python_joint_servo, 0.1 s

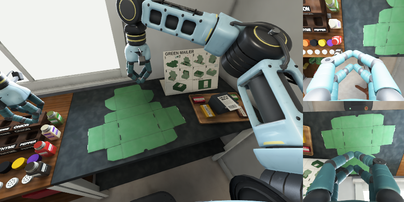R joints 111 20 -92 74 107 -100 -35, 515 -74 333, 0 0 -100, 0 100 0, 0, tips 19 -5 130, 19 8 131, -19 7 130, -19 -7 130. L joints 108 64 -94 101 100 -100 128, 464 310 279, 0 0 -100, 0 -100 0, 0, tips 19 5 130, 19 -8 131, -19 -7 131, -19 7 131. Torso joints 711. Base. Head -15 47. Camera 131 -19 611, 66 -18 -73, -26 -97 0
right.servo_j([1.931, 0.353, -1.603, 1.299, 1.872, -1.749, -0.604])
right.gripper.move(0.000)
right.move_thumb(0.019, -0.005, 0.130)
right.move_index(0.019, 0.008, 0.131)
right.move_middle(-0.019, 0.007, 0.130)
right.move_ring(-0.019, -0.007, 0.130)
left.servo_j([1.885, 1.120, -1.644, 1.768, 1.749, -1.748, 2.230])
left.gripper.move(0.000)
left.move_thumb(0.019, 0.005, 0.130)
left.move_index(0.019, -0.008, 0.131)
left.move_middle(-0.019, -0.007, 0.131)
left.move_ring(-0.019, 0.007, 0.131)
torso.move(0.711)
base.move(0.000, 0.000, 0.000)
head.move(-0.261, 0.820)

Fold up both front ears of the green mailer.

right.servo_j([1.924, 0.358, -1.601, 1.299, 1.876, -1.744, -0.607])
right.move_thumb(0.019, -0.002, 0.129)
right.move_index(0.019, 0.005, 0.129)
right.move_middle(-0.019, 0.003, 0.129)
right.move_ring(-0.019, -0.003, 0.129)
left.move_thumb(0.019, 0.002, 0.129)
left.move_index(0.019, -0.004, 0.129)
left.move_middle(-0.019, -0.003, 0.129)
left.move_ring(-0.019, 0.003, 0.129)
